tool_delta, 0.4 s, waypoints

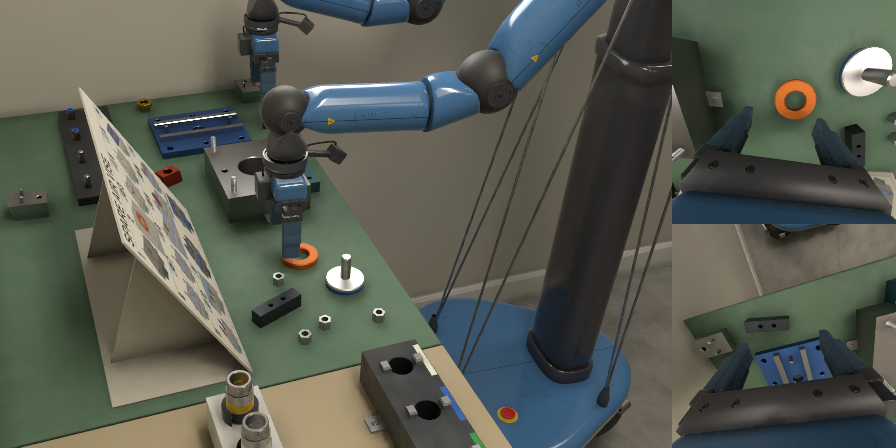R -118 761 1551, 0 100 0, 27 0 -96, 94. L -51 805 1109, 0 100 0, 26 0 -97, 84. Base. Camera 1711, 2 58 82, 100 -4 0

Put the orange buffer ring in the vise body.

R501500500500500500500 L522512506500500499500 B500500500
